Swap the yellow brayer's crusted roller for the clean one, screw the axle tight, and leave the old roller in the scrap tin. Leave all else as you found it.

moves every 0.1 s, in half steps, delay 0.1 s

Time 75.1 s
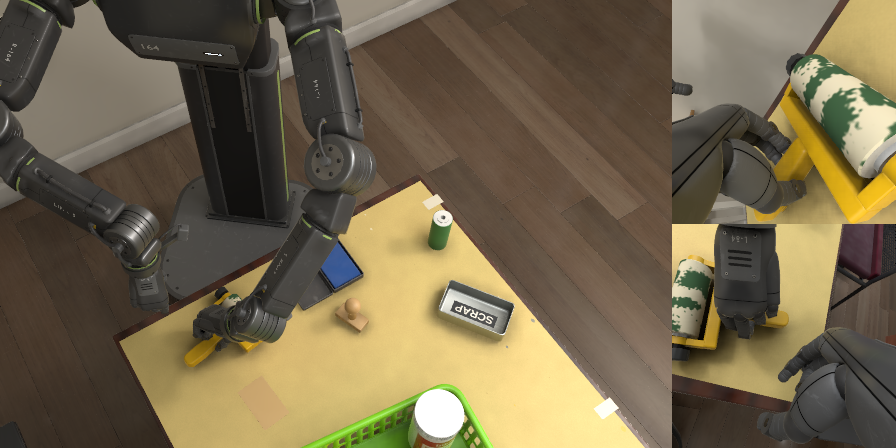C558 R421812405492591542516542411021t513516604i513563606m505536562r492534555l482533550e358742446 L443833391473593474568499427017t513477604i520447605m505446606r491466552l482467546e502746431

L500496503
L500494503
L500490503500496500500t503471488m499515493r500499498l500499498
L503486500500490500500
L507484499500482500500e516480497
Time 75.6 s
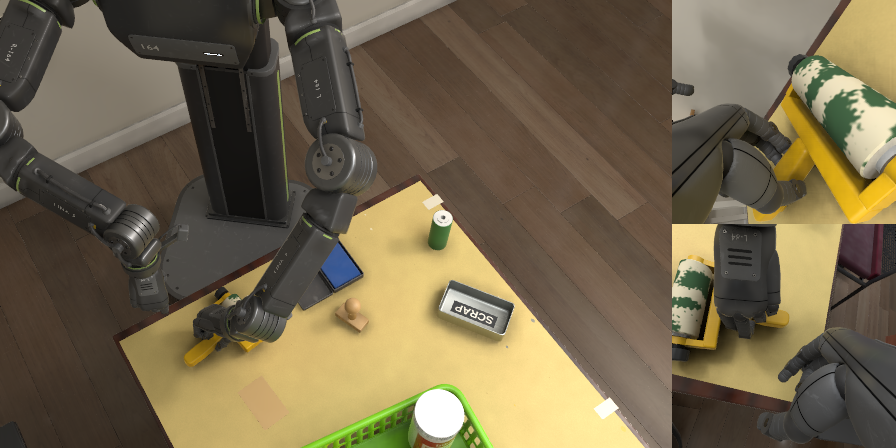C558 R421812405492591542516542411021t513516604i513563606m505536562r492534555l482533550e358742446 L443833391474593474569499427017t513477604i520447605m505446606r492466549l482467544e503746431

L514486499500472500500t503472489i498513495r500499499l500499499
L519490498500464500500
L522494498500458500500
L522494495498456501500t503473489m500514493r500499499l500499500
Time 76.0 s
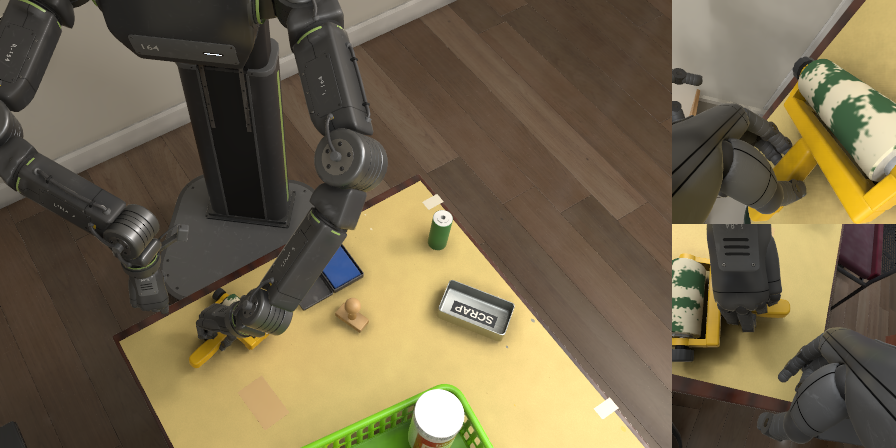C558 R421812405492591542516542411021t513516604i513563606m505536562r492534555l482533550e358742446 L445831390478593470578499438017t512477604i520447605m505446606r492465548l482466543e507742431

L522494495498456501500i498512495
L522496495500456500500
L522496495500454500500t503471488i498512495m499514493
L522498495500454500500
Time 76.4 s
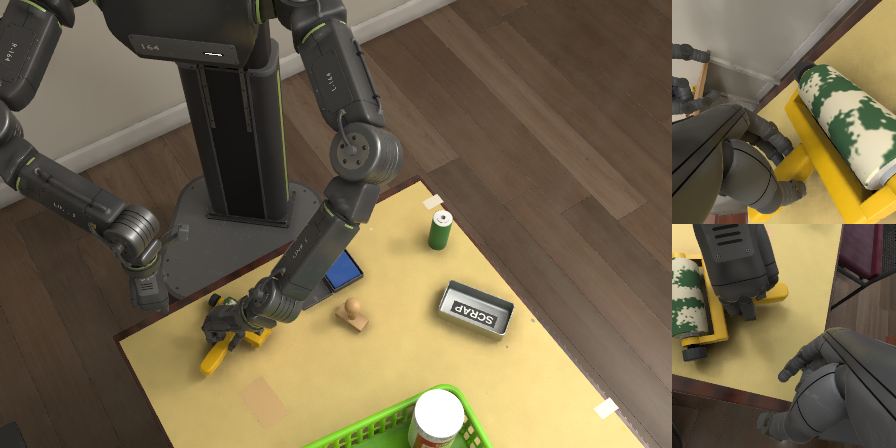C558 R421812405492591542516542411021t513516604i513563606m505536562r492534555l482533550e358742446 L449831389485593466590499457017t512477604i520448605m506447605r492464547l481465543e513740432

L520498496500454500500t504470487i498512496m499515493
L522498495498456501500
L521496494497456500500
L522498495497456500500
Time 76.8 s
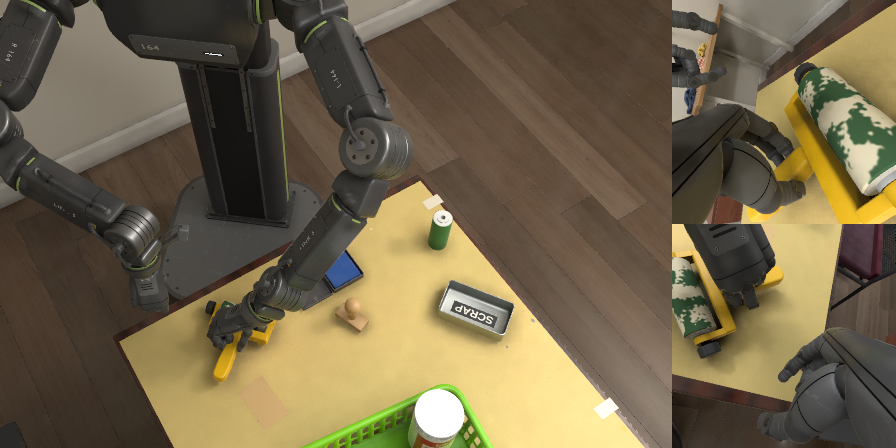C558 R421812405492591542516542411021t513516604i513563606m505536562r492534555l482533550e358742446 L452831388492593463597499477016t512476604i520448605m506447605r492464547l481465543e516737433

L522498495499454498500
L521498494500454500500
L519498495500456500500t504472488
L516498495500460500500
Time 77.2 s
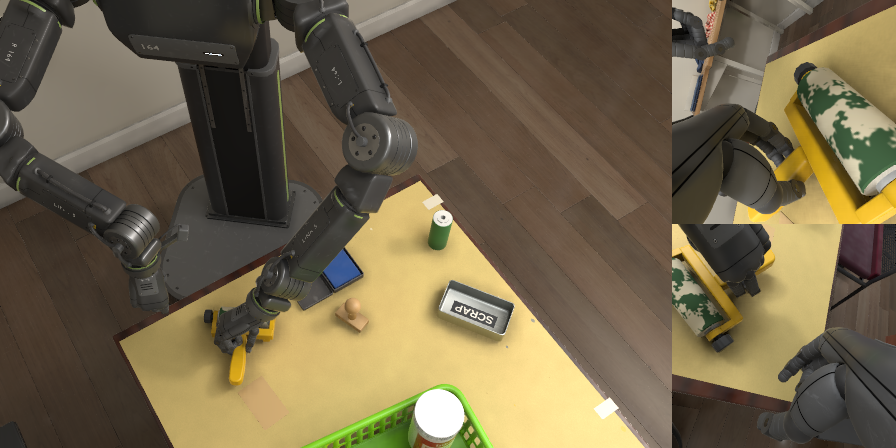C558 R421812405492591542516542411021t513516604i513563606m505536562r492534555l482533550e358742446 L456831386502592462600499504016t512476604i520448605m506447605r492464547l481465543e518734433

L515498496500468500500
L510498497499478498500
L506500501i498511496m499514494
L501506502499498498500
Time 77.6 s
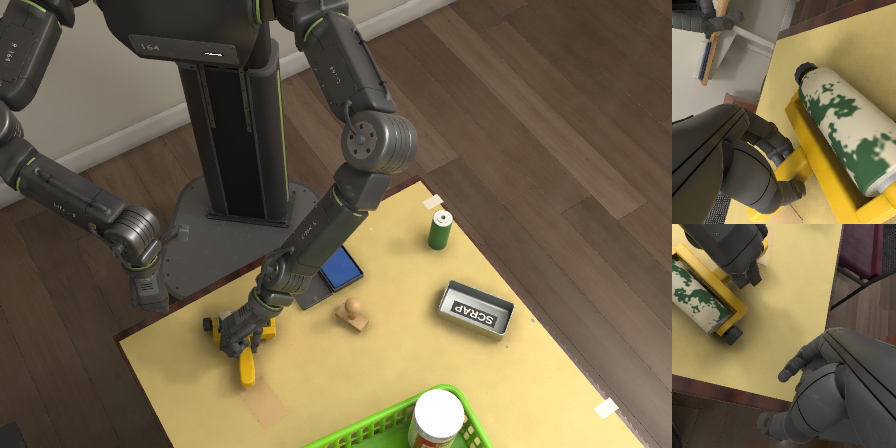C558 R421812405492591542516542411021t513516604i513563606m505536562r492534555l482533550e358742446 L459831385509592463598499520016t512476604i520448605m506447605r492464547l481465543e517732432

L500514503500506500500
L501520502500510500500t504473489
L501518502500510500500i499511496
L501516502t504474489
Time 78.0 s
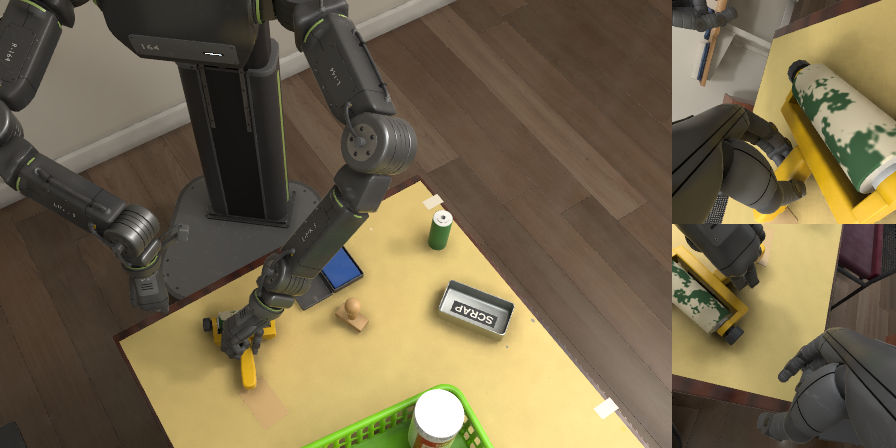C558 R421812405492591542516542411021t513516604i513563606m505536562r492534555l482533550e358742446 L459832385508592463598499518016t512476604i519448605m507447605r492464547l481465543e517734433

hold
Lm498513494
Lt504471488m498514493
L501512502500502500500t504470487i498512496
Lt505470487
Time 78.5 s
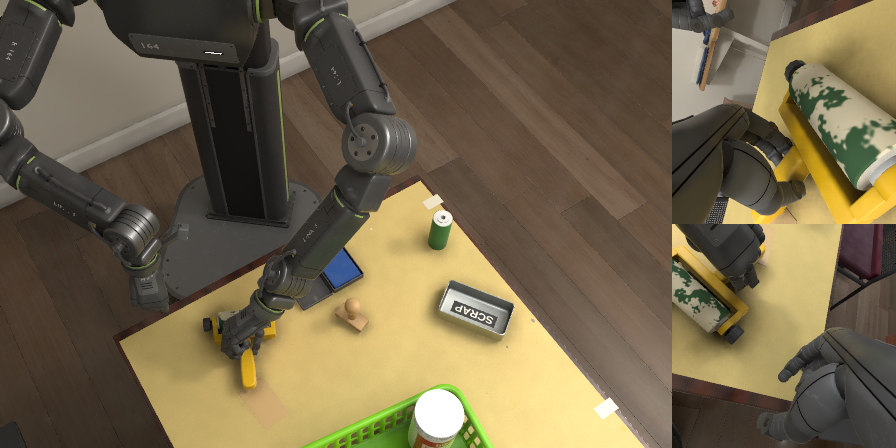C558 R421812405492591541516542411021t513516604i513563606m505536562r492534555l482533550e358742446 L459833385507592462599499516016t512477604i520448605m505447605r492464547l481465543e518735433

hold
hold
R511508494
R523516487
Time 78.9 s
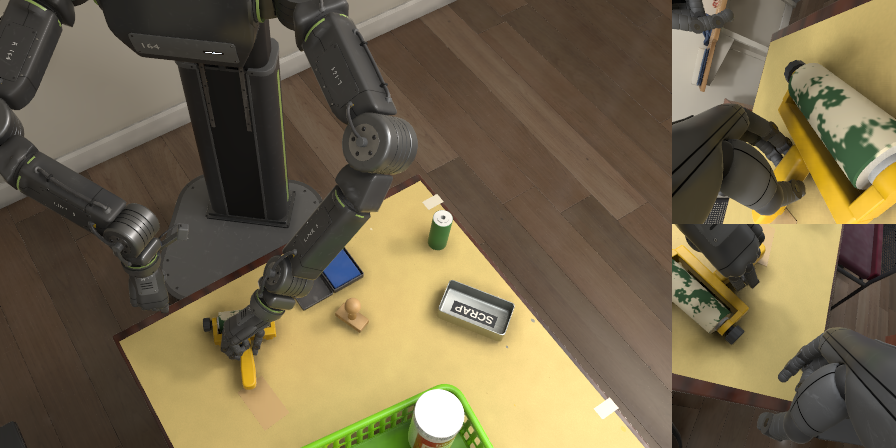C558 R421812405492591541516542411021t513516604i513563606m505536562r492534555l482533550e358742446 L459833385507592462599499516016t512476604i520448605m505447605r492464547l481465543e518736433

R541532474
R556544464
R568552457498502501500
R573556456
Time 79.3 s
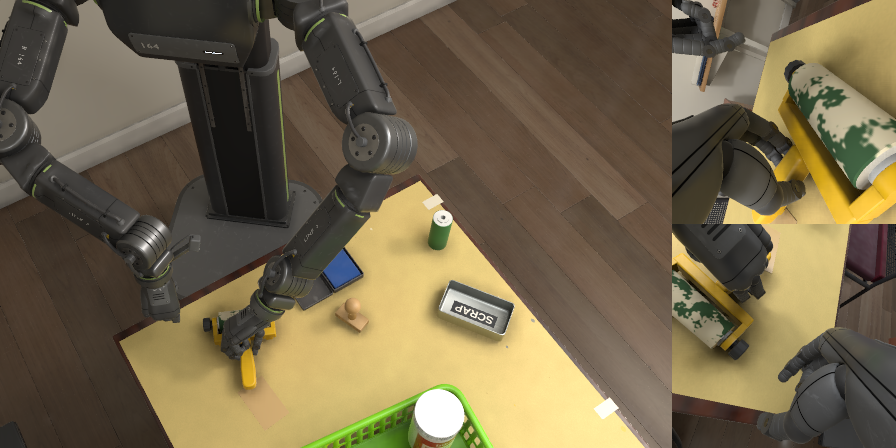C558 R426816402492590542516543411021t513516604i513563606m505536562r492534555l482533550e365745445 L459833385507592462599499516016t512476604i520448605m505447605r492464547l481465543e518736433

R567558468
R557560482e591544514
R540558498e563548521
R524554511e539548522
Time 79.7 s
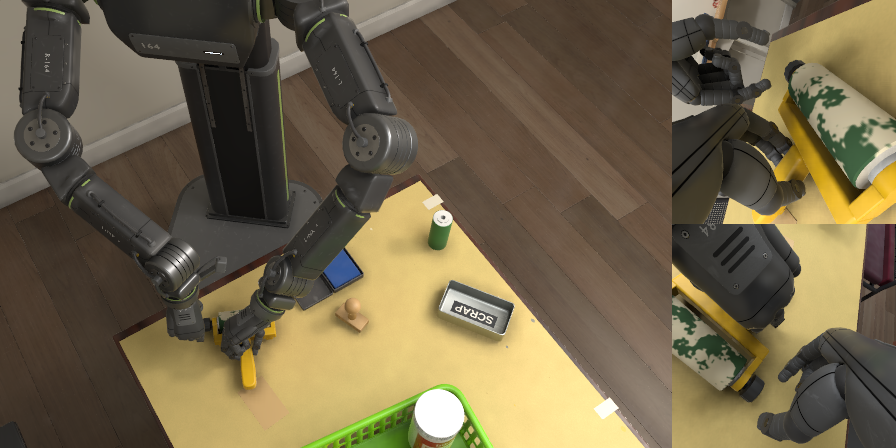C558 R437825396492591542515543411021t513516604i513563606m505536562r492534555l482533550e380750445 L459833385506592462599500516016t512476604i520448605m505447605r492464547l481465543e518736433

R511542517e518538519
R504530515 L500512503
R499518508
hold
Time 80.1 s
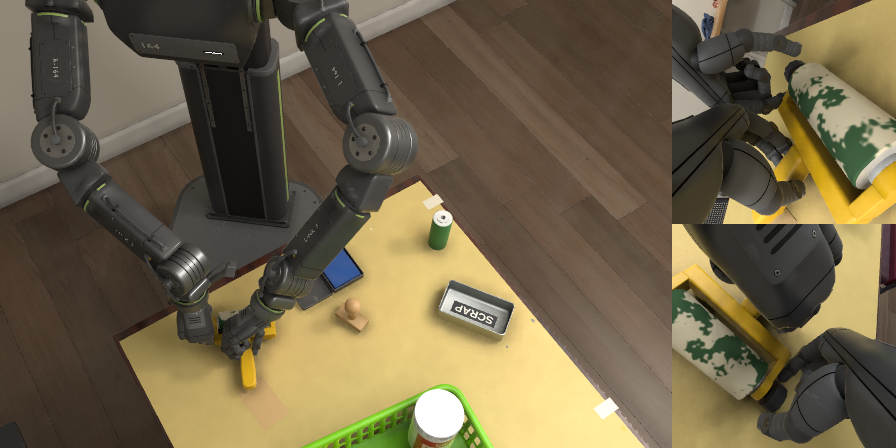C558 R440832398492591541515542411021t513516604i513563606m505536562r492534555l482533550e385756448 L459833385507592462599500516016t512476604i520448605m505447605r492464547l481465543e518736433

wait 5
R500500500
hold
hold
hold
Rt500505500i500493499
Rt500511500
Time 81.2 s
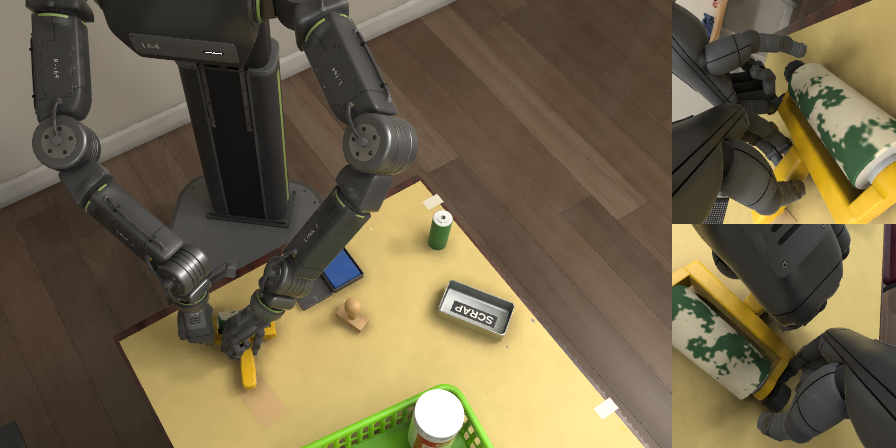C558 R440833399492591541515542410021t513516604i513563606m505536562r492534555l482533550e385757448 L459833385507592462599500516016t512476604i520448605m505447605r492464547l481465543e518736433

hold
Rt500504500i500496500
Rt501508497i501492498
Rt503528488i504473489m500500498r500500498l500500498
Rt506543474i508460474m500500497 Lt506471488i497513495
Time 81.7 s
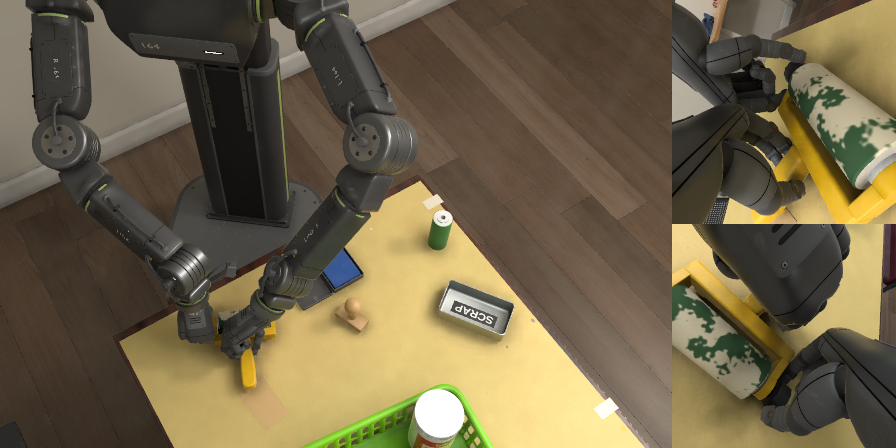C558 R440833399492591541515542410011t513523604i513556605m505536562r492534555l482533550e385757448 L459833385507592462599500516016t512476604i520448605m505447605r492464547l481465543e518736433

Rt508546469i509457469r500500497l501500498
Rt508546469i509457468m500500497l501501498
Rr500500498
R499498498494500499500m500500497r500500498l500500498
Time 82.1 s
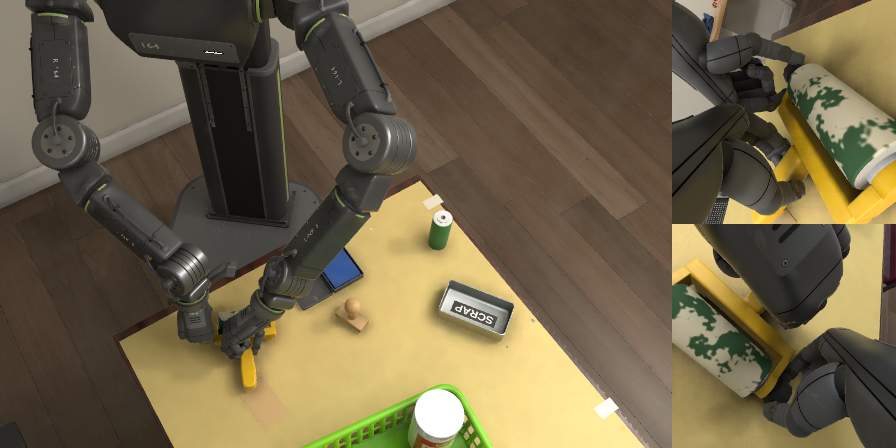C558 R439833399492591541515542410008t513526603i513557604m505537558r492534552l482533547e385757448 L459833385507592462599499516016t512476604i519448605m505447605r492464547l481465543e518736433

R500498500482500497500t508543470i510455468r500500498l500500498
R498496501465500495500
R498496507446500490500t508542471m500500498r500500498l500500498
R498498510431500489500
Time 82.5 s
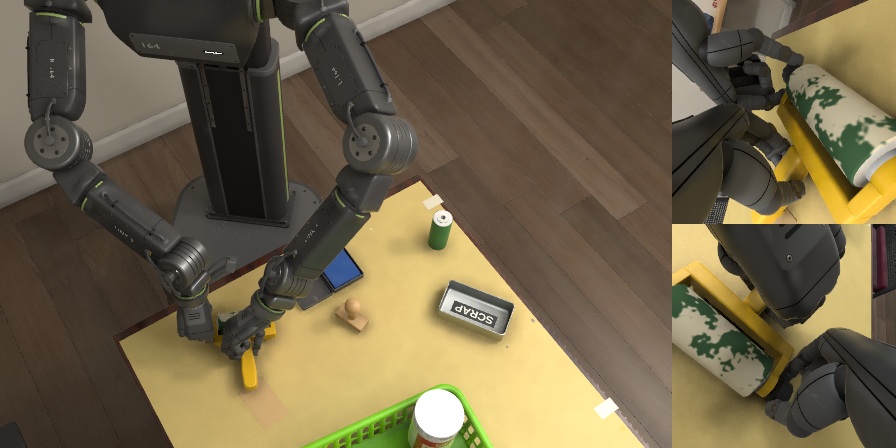C558 R439832399493593535515535408007t512528603i513558604m505537556r492534550l482533546e382758448 L459833385507592462599499516016t512476604i518448605m505447605r492464547l481465543e518736433

R499498514423500485500t508540473i510452466m500500498r500501498l500501498
R500498516419498483500
R500498516416498483500
R500498516423498485500t509538475i511451465m500501499r500501499l500501499e469554544
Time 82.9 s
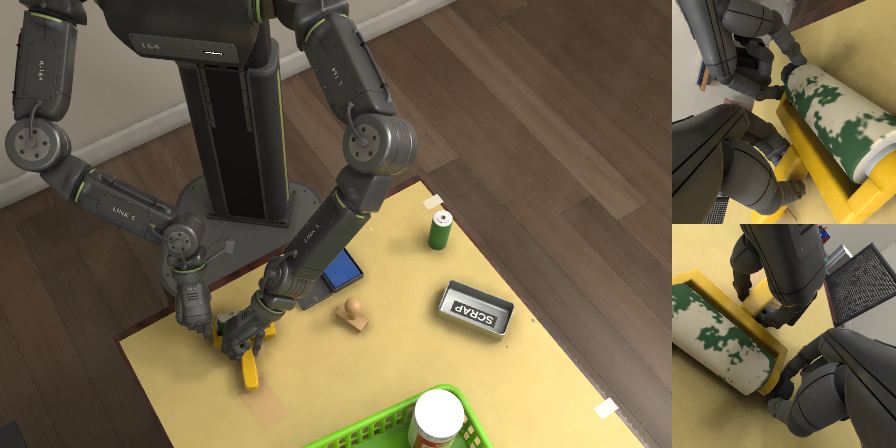C558 R439833399499600494516494401006t511530602i513560605m505537554r492535548l482534543e371762451 L459833385507592462599499516016t512476604i518448605m505447605r492464547l481465543e518736433

R501498514435498486500
R503496510451498491500
hold
R501496504
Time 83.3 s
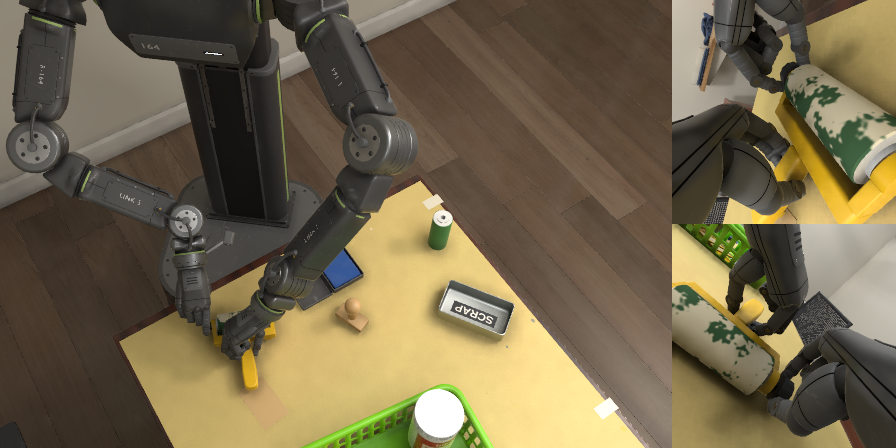C558 R439833400505592462515462409006t511530602i512561604m505538553r492535547l482535543e367769458 L459833385507592462599499516016t512476604i518448605m505448604r492464547l481465543e518736433

hold
hold
R501496502499500498500
hold
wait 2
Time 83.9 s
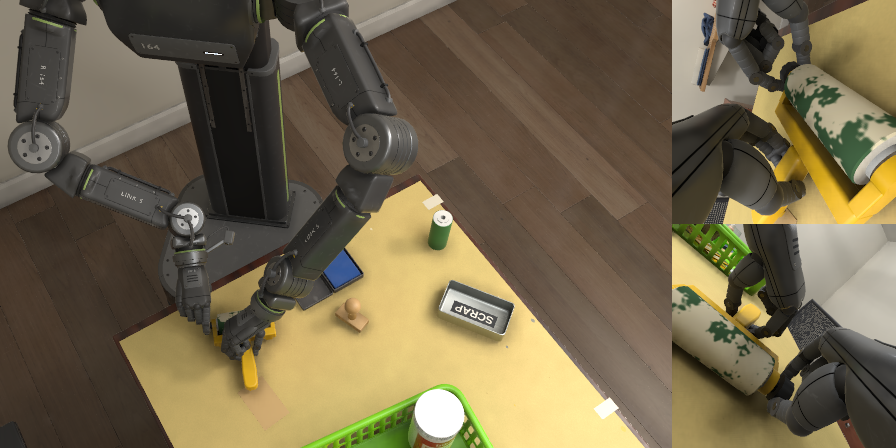C558 R439833400506591458515458411006t511530602i512560604m505538553r492535547l482535543e367771459 L459833385507592462599499516016t512477604i518448605m505448604r492464547l481465543e518736433

Rt504522490i505470489
Rt500501500i500500501 Lt505470487m499513495
Rt500499500i500501500
Ri500503500
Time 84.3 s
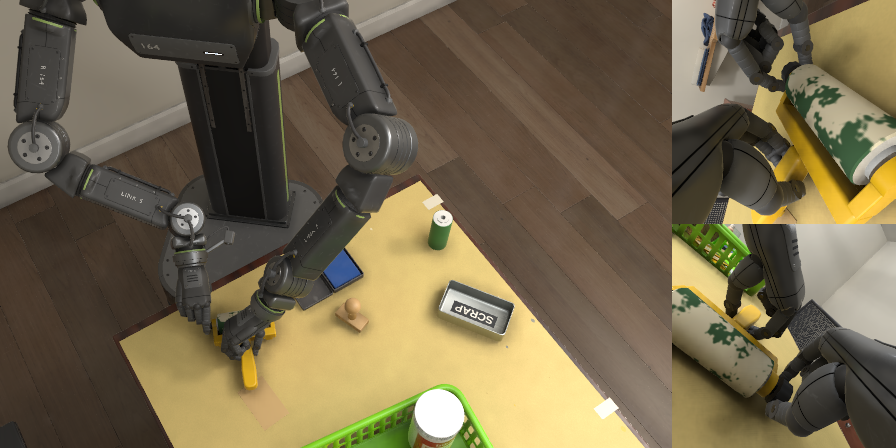C558 R439833400506591458515458411009t511527604i512560605m505538553r492535547l482535543e367771459 L459833385507592462599499516016t512476604i518448605m504447605r492464547l481465543e518736433

R498498501t501501499i500503499 L500510503
Rt501500499i500503500
Ri500502500
Ri500499500
R498498501i500497500
R498496501t500501499i500496500
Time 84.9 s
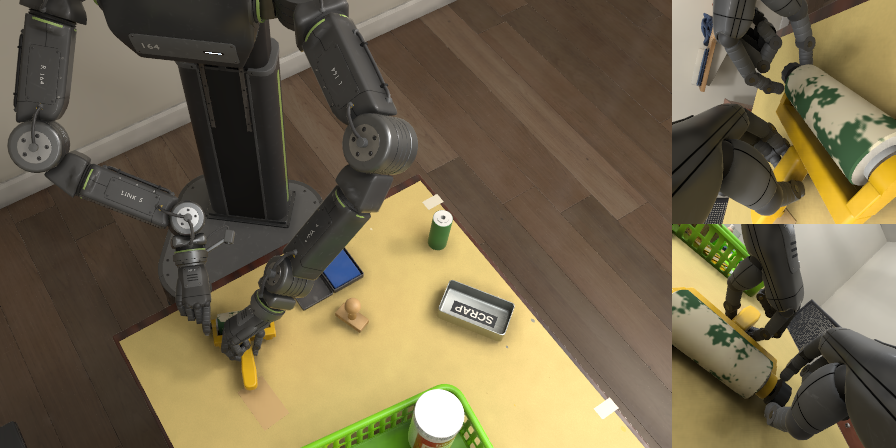C558 R439832400506591458515458411013t511525603i512564604m505538553r492535547l482535543e367771459 L459833385507592462599499516016t512476604i518448605m504447605r492464547l481465543e518736433

R498488507i500496500
R497478513501500502500
R495468519504502502500
R492458528505506503500t500500501
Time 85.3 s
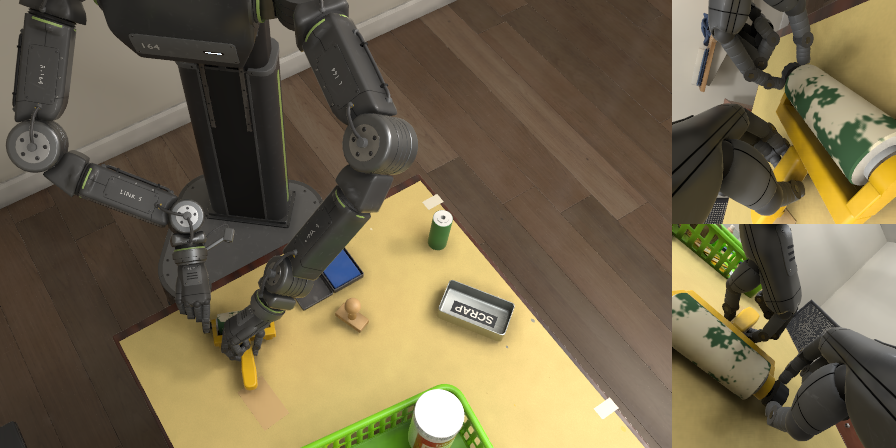C558 R439831401506591458515458411010t512526602i512560604m505538553r492535547l482535543e366770459 L459833385507592462599499516016t512476604i518448605m504447605r492464547l481465543e518736433

R490458529508508504500t500494502i500501500m500499504r500500502l500499501e484484493
R493464526508508504500t500492502m500499506r500499503l501498504
R495474519t501492502i500502501m500499506r500498504l500499503
Rm500500505r500499505l501498503 Lt505471487i500513495
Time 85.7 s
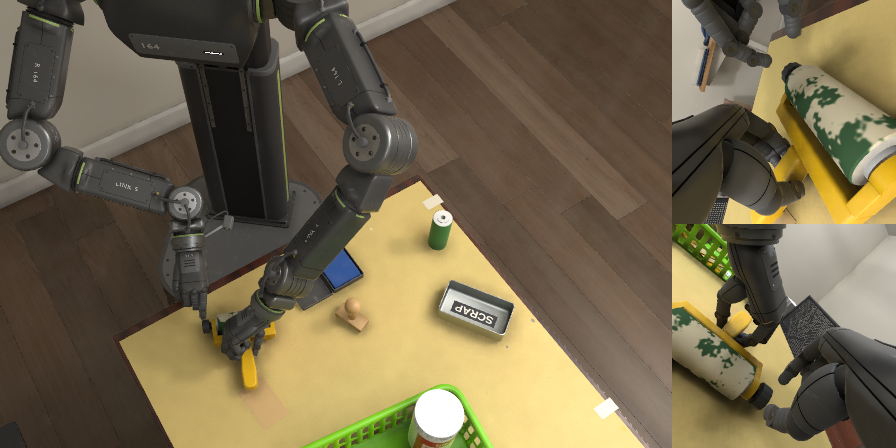C558 R438825405504592461513461409013t511522603i512560604m505537556r492535549l482534544e363768458 L459833385507592462599499516016t512476604i518448605m504447605r492464547l481465543e518736433

Rm500500504l500499504
Rm500500502
Rm500500502r500500502
R498500501
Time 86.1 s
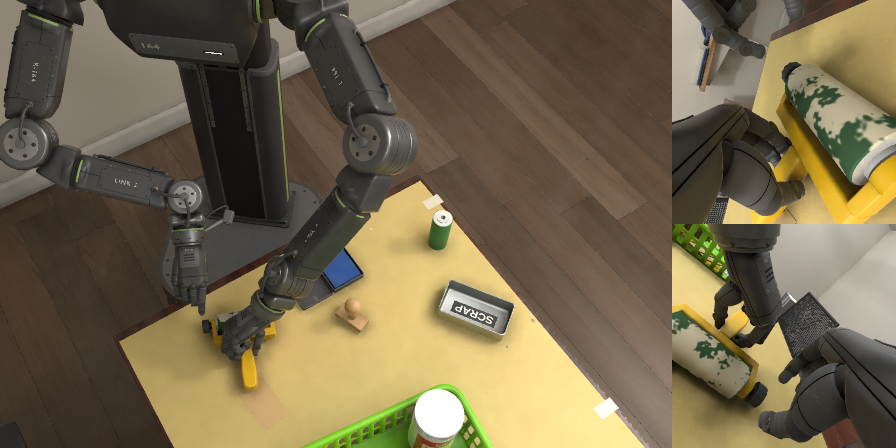C558 R438823406502593463512463408019t512517605i512561605m505536562r492534554l482532549e363768458 L459833385507592462599499516016t512476604i520448605m504447605r492464547l481465543e518736433

hold
Rt504502500i500503500
Rt524512498i500514500m499501512r500499504l501500502
Rt541530488i503539492m498525538r498507529l500500513
Rt541546474i505548483m497569537r494542546l493520535
Rt520554463i507542479m499586514r492579529l485554531
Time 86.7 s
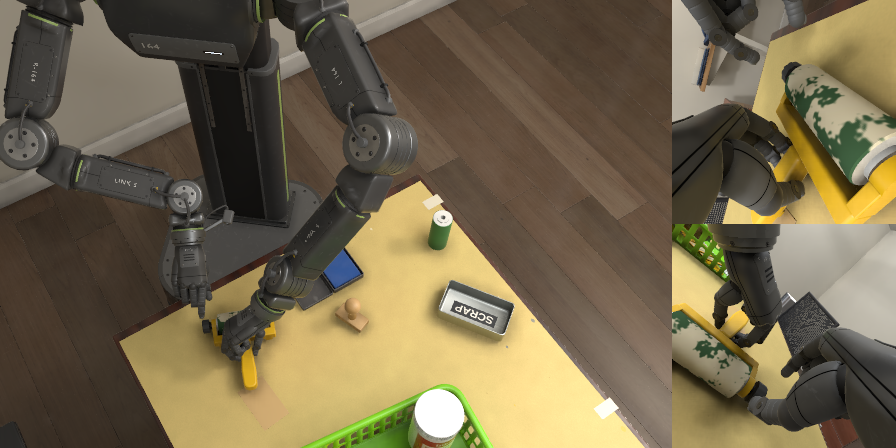C558 R438823406502593463512463408017t534527603i513577605m504537577r492532562l482532553e362768458 L459833385507592462599499516016t512476604i520448605m504447605r492464547l481465543e518736433

Rt497545466i507521485m500568490r492581500l481569509
Rt488528480i505508493r499552481l487549493
Rt491512491i503503496l498521488
Rt495504498i502504496m500506494r502506494l502505495
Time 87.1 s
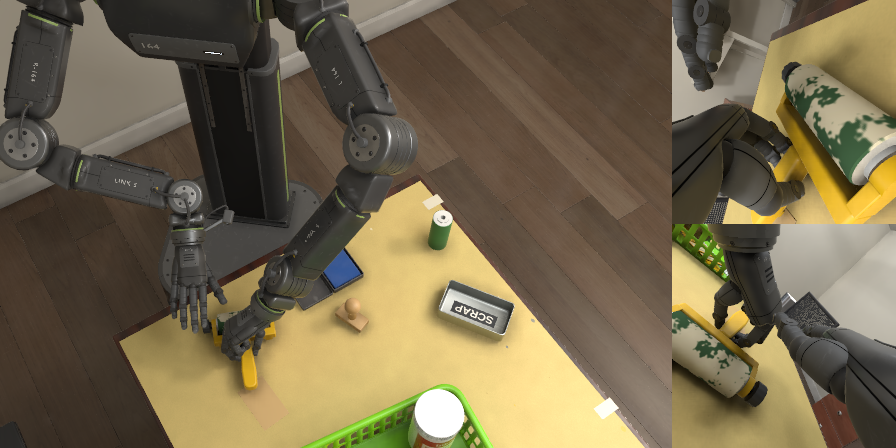C558 R438823406502593463512463408024t553583565i521616586m503623592r483615588l465595579e362768458 L459833385507592462599499516016t512476604i520448605m504447605r492464547l481465543e518736434

Rt506492502l502505495
Rt512492497l500504496
Rt529482494
Rt539469487
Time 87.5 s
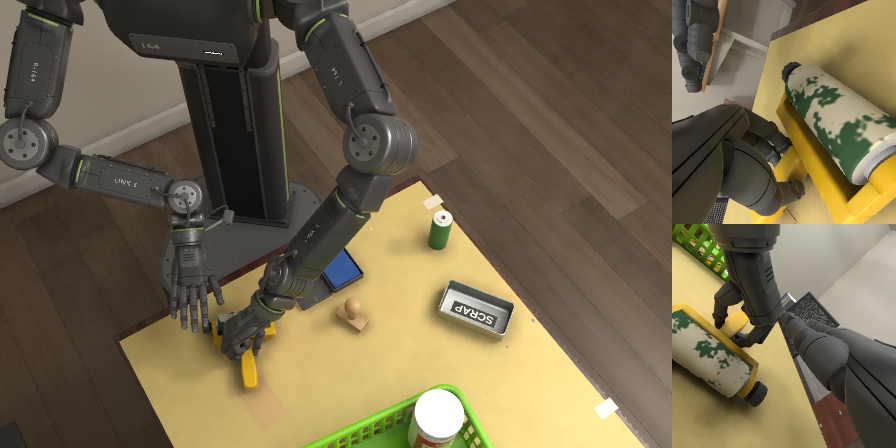C558 R438823406502593463512463408030t554582564i522620582m503629586r485621582l467602573e362768458 L459833385507592462599499516016t512476604i520448605m504447605r492464547l481465543e518736434

Rt536462485
Rt525462484
Rt515464483
Rt508466483
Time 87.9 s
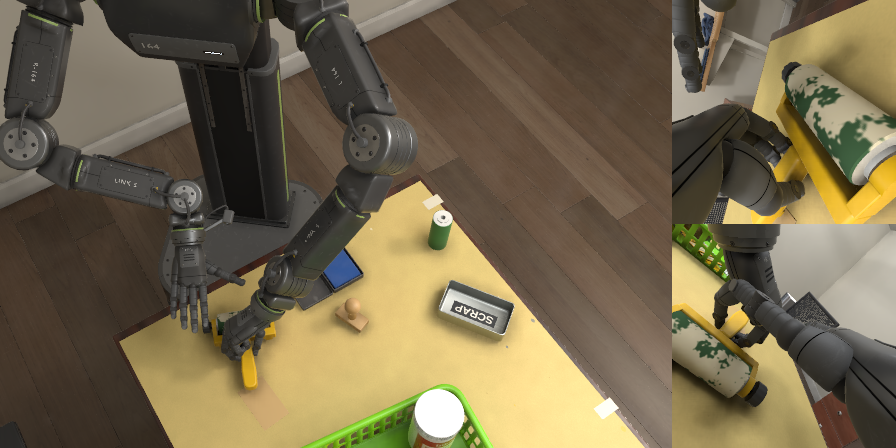C558 R438823406502593463512463408066t595546549i522620582m503629586r485621582l467603572e362768458 L459833385507592462599499516016t512476604i520448605m504447605r492464547l481465543e518736434

Rt504467483
Rt501475488
hold
hold
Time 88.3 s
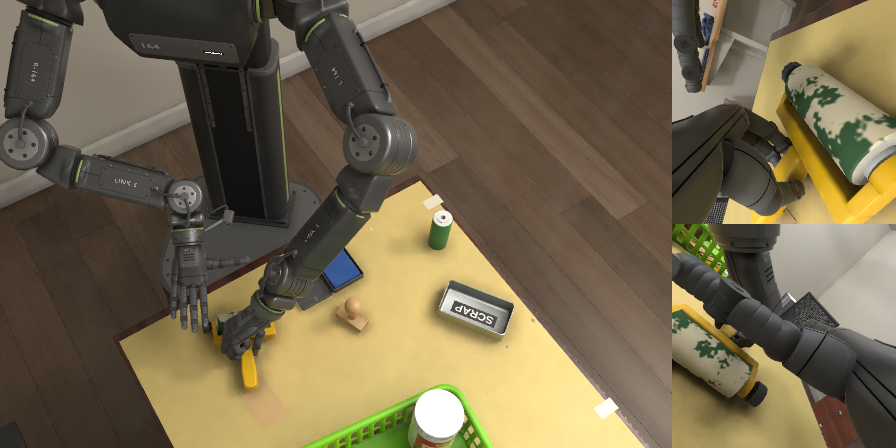C558 R438823406502593463512463408080t604508530i522620582m503629586r485621582l467603572e362768458 L459833385507592462599499516016t512476604i520448605m504447605r492464547l481465543e518736434

R498518494
R497540484
R496572473500498500500
R494596464500496500500t499495497e537524511
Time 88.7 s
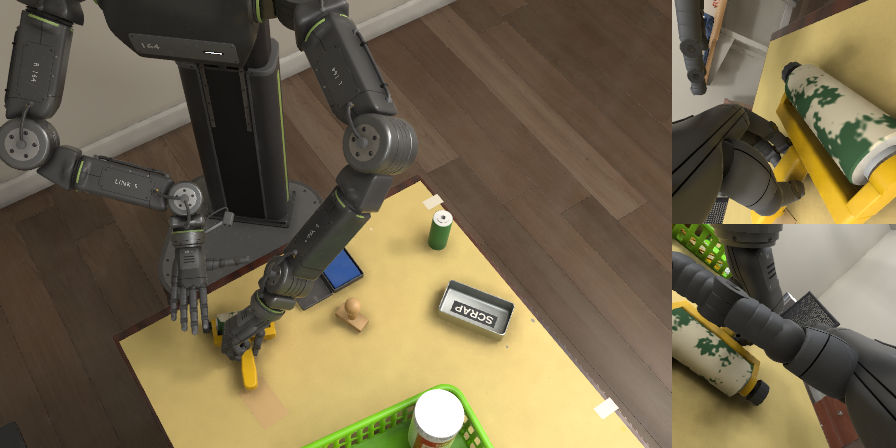C558 R437825405502593463512463408080t603506529i523620582m503629586r485621582l467603572e363769458 L459833385507592462599499516016t512476604i520448605m504447605r492464547l481465543e518736434

R494598464e540524511
R494586471500496500500e539522510
R496572488e534524513
R497560505e524524517
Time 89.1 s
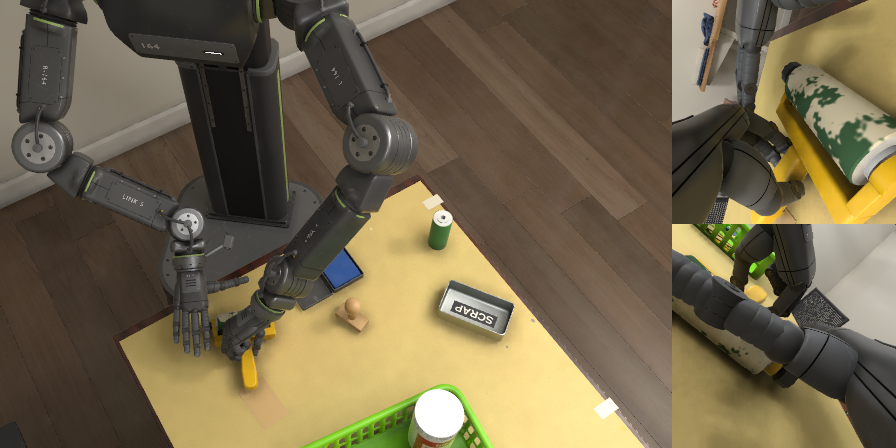C558 R437839400503593463514463408080t603501527i523620582m503629586r485621582l467603572e369772460 L459833385507592462599499516016t512476604i520448605m504447605r492464547l481465543e518736434

R496540527e507520518
R493518542e487514516
R490504557i500499500e473510517
R486500565e465510518
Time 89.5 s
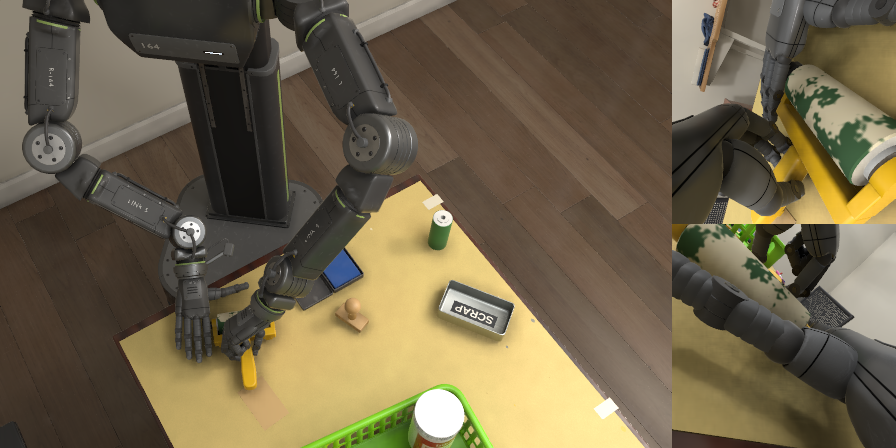C558 R437845401503593463514462408080t602501526i522622580m503629586r485621582l467603572e370775462 L459833385506592462599500516016t511476603i520448605m504447605r492464547l481465543e518736433

R486494568i500495504e464508519
R487486563i500492508e464504516
R492472540i500490512e471494506
R498464507i501494509
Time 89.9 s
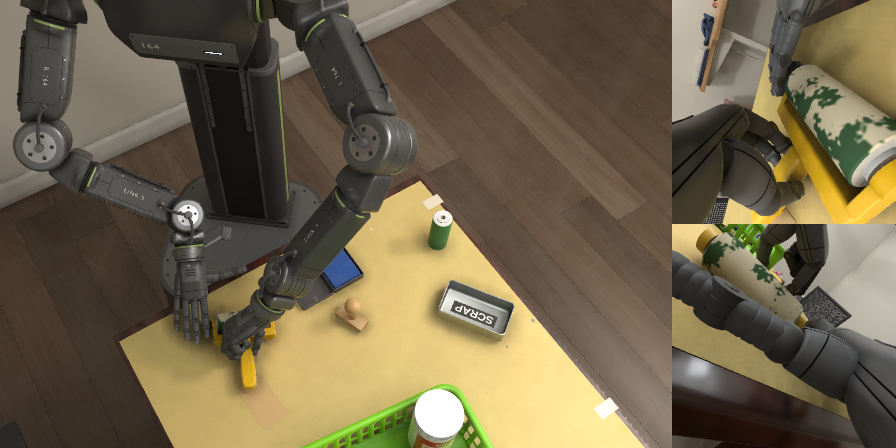C558 R435844411503593462514462408080t602501526i522622578m503629586r485621582l467603572e365776465 L459833385506592462599500516016t511476603i520448605m504447605r492464547l481465543e518736433

R511480450i501494508
R518504405i501494507
R518530411i500499502e559496478
R510544448i499503497 Lt506471488i497514495m501514494
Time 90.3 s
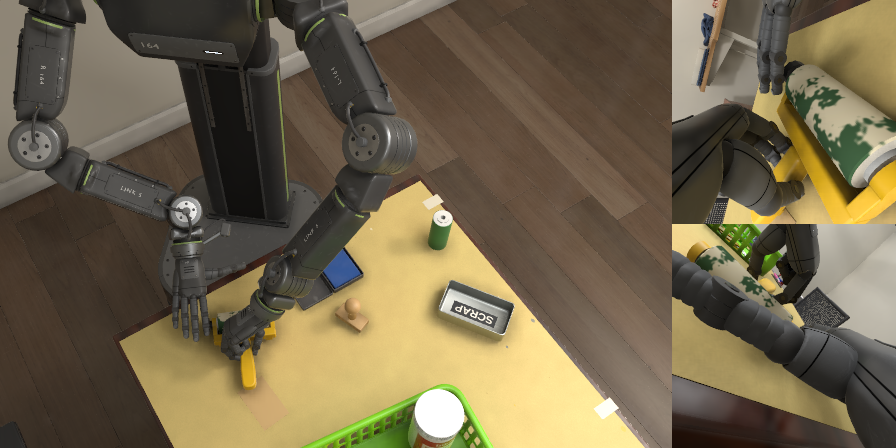C558 R435841407503593463514463408080t602501526i523616587m503629586r485621582l467603572e366774463 L459833385507592462599499516016t511476603i520448605m504447605r492464547l481465543e518736434

R499534496i499504495
R493516529i499506492
R488506551i500506492
R485502564i500506491
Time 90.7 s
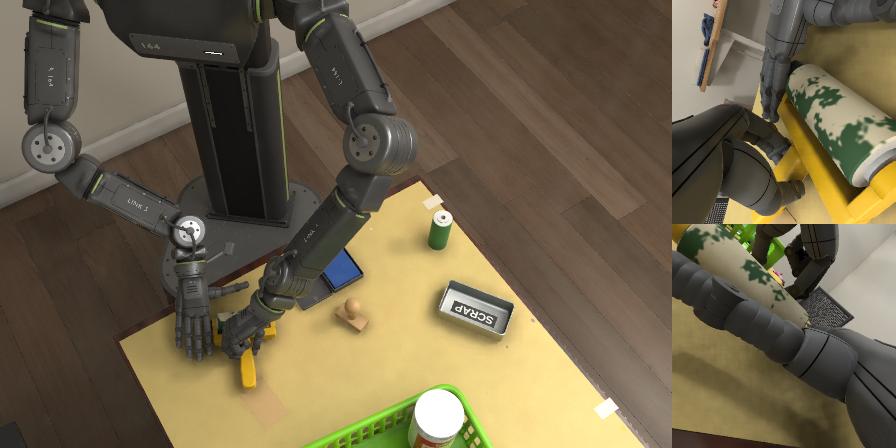C558 R437845402504593462514462408080t602501526i522621581m503629586r485621582l467603572e370775462 L459833385506592462599500515016t512476604i519448605m506447605r492464547l481465543e518736433

R484496569i501505491
R483488565e463502515
R490472542i501499501
R499462506i501497505
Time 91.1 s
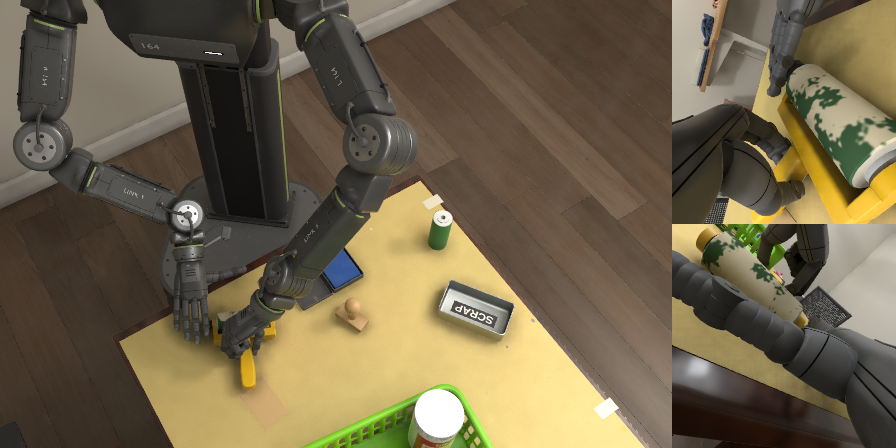C558 R435844411503593463514463408080t602501526i523628570m503629586r485621582l467603572e365777465 L459833385506592462599500515016t512476604i519448605m506447605r492464547l481465543e518736433

R511476447i501495507
R518502402i500496505e550484470
R518530411i499497503e560496479
R510544448e549506494
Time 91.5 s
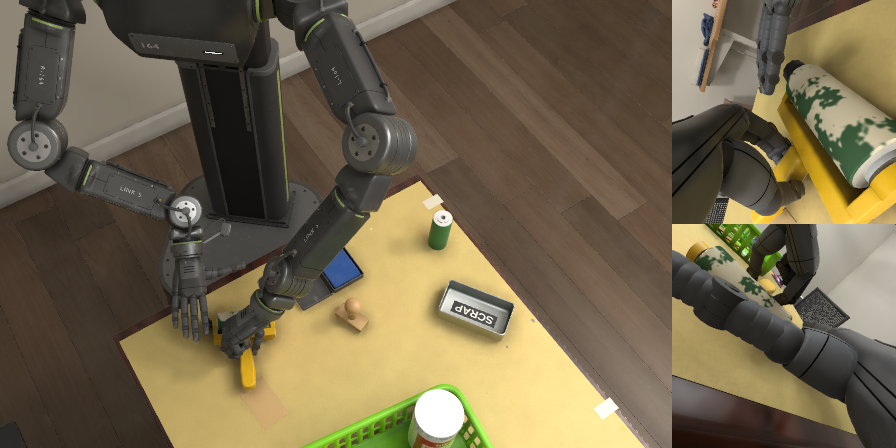C558 R435841407503593463514463408080t602501526i524622580m503629586r485621582l467603572e365775463 L459833385507592462599499516016t512476604i519448605m506447605r492464547l481465543e518736433

R500536497
R493518529
R488506551i501506491
R485502564i501506491
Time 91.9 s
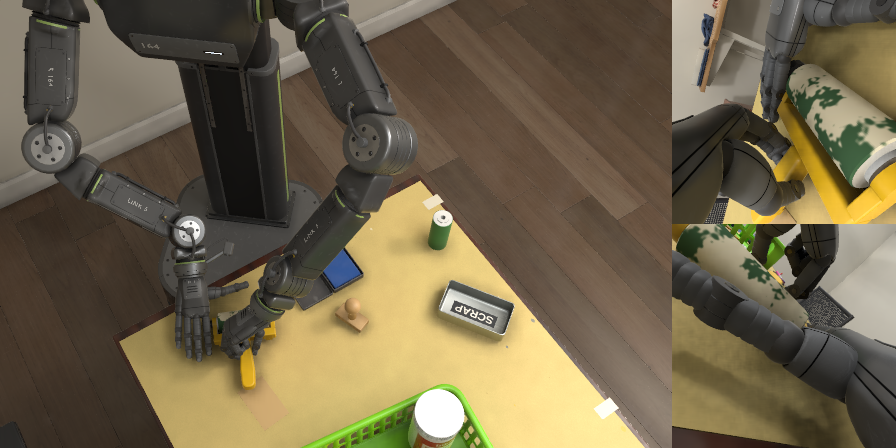C558 R436845402503593463514462408080t602501526i522621581m503629586r485621582l467603572e370775462 L459833385506592462599500515016t512476604i519448605m506447605r492464547l481465543e518736433

R484498569i501505491
R485488564i501503494e463504515
R492472540i500499500e471492503
R499462506i500497505
